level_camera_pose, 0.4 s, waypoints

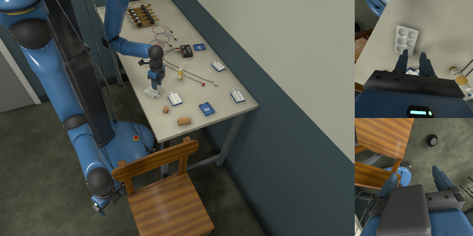R -207 941 284, 0 100 0, -56 0 -83, 94. L -64 949 935, 0 100 0, 53 0 85, 32. Base. Camera 1000, 4 80 60, 100 -6 0
R448735321500600500444500417094 L484737484500600500553500585032 B500500500

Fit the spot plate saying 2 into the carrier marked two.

L488742473500600500559500581032
